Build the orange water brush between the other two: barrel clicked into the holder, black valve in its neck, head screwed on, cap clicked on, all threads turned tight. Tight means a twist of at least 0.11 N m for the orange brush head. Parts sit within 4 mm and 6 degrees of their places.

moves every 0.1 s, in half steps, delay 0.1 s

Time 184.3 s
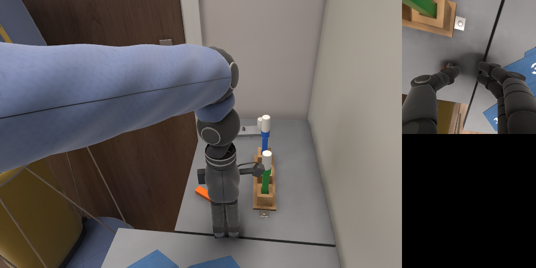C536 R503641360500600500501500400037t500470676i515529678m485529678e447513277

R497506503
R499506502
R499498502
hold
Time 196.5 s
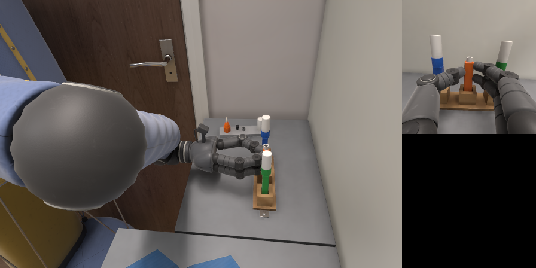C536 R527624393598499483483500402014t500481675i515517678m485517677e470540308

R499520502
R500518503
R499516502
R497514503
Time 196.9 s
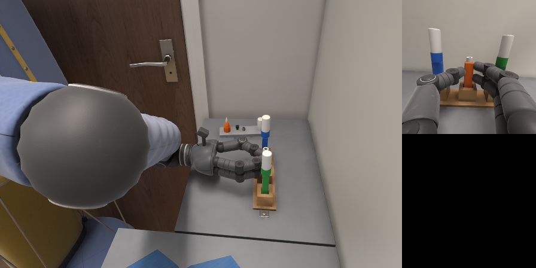C536 R527627393598500483483500402014t500481675i515517678m485517677e471541310

R499514504
R500516503
R500498503500500500500
R500498503499500502500
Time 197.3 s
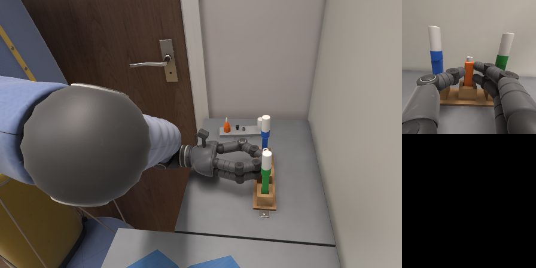C536 R527628393598499483483500402014t500481675i515517678m485517677e471541310

hold
hold
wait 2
R499498502
hold
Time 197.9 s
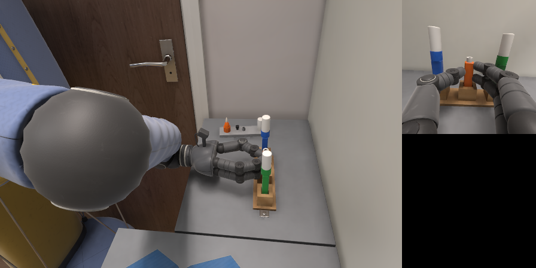C536 R527627393598500482482500402014t500481675i515517678m485517677e471542310

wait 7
Rt500515494i500488496m500488496
Rt500501500i500499500m500499500
Rt500499500i500501500m500501500
Rt500498500i500503500m500503500
Rt500498499
hold
hold
hold
R495496503t500500501i500502500m500502500
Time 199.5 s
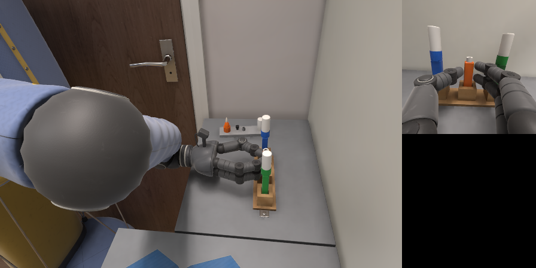C536 R527628393598500483483499402021t500477675i515521678m485521678e471542309

R488494505t500499501
R475488508499498502500i500502500m500502500
R461482512497498503500t500499501
R462478523492492509500m500501500
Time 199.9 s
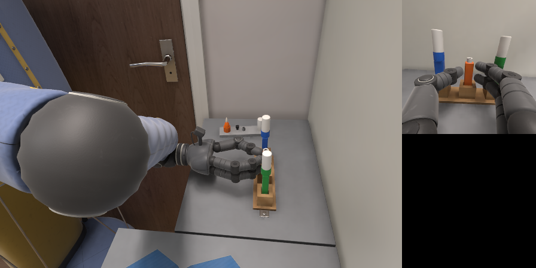C536 R523625394599501483483498401024t500476676i515523678m485523678e470543307

R472480542484482518500
R487480565478472526500t500499500
R491484584474466530500e504430511
R495488593473466532500e499446507
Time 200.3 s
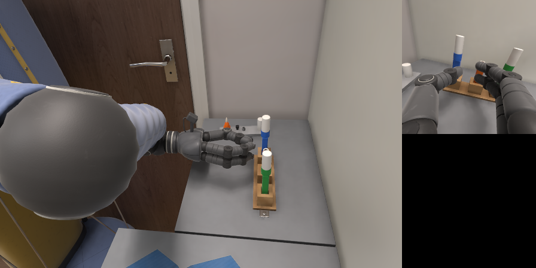C536 R519622407599516500503483401026t500475677i515523678m485523678e469535306

R495492598471468531500e495492490
R495496593475470529500e491556477
R495500580481474523500e492590488
R496500573483480520500e504590520
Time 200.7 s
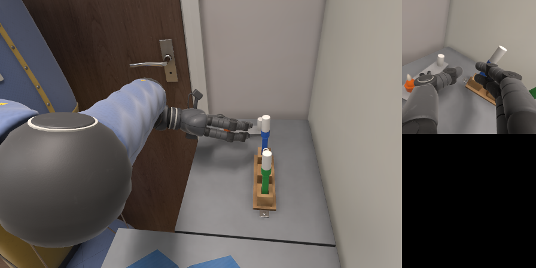C536 R518623425592536515528469409026t500475677i515523678m485523678e466551301

R497496571483484517500e518556550
R496500573484488515500e531512581
R496508570484492515500e537496595
R498512567484496515500
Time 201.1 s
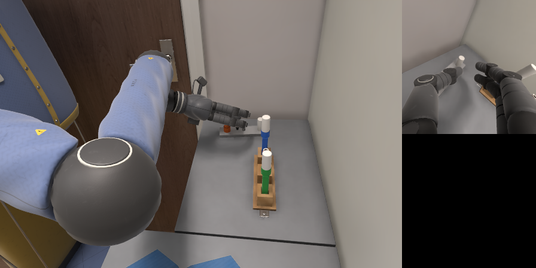C536 R518624440585549520541463416026t500475677i515523678m485523678e472558316

R500520555486500514500e532482595
R499532541490506512500e529464593
R498530524494506508500e520456569
R497522513496504505500e509468539
